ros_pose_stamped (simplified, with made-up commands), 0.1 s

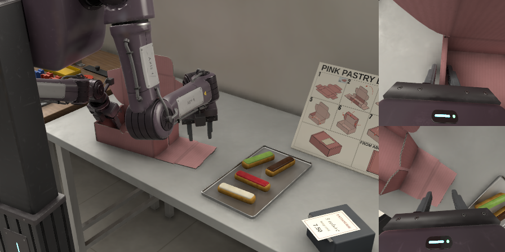R 413 -228 85, 21 7 -97, 54 -84 6, 50. L 455 145 22, 49 1 -87, -4 -100 -4, 26. Base. Camera -761 -818 836, 77 41 -48, 46 -89 -2
right_pose: {position: {x: 0.4133, y: -0.2279, z: 0.0847}, orientation: {x: -0.952, y: -0.283, z: -0.112, w: 0.002}}
right_gripper: {position: 0.0497}
left_pose: {position: {x: 0.4550, y: 0.1453, z: 0.0223}, orientation: {x: -0.967, y: 0.025, z: -0.253, w: 0.012}}
left_gripper: {position: 0.0262}
base: {forward: 0.0000, left: 0.0000, turn_left: 0.000}

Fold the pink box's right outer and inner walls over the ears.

right_pose: {position: {x: 0.4170, y: -0.2608, z: 0.0654}, orientation: {x: -0.981, y: -0.131, z: -0.145, w: -0.001}}
left_pose: {position: {x: 0.4547, y: 0.1454, z: 0.0156}, orientation: {x: -0.965, y: 0.026, z: -0.261, w: 0.013}}
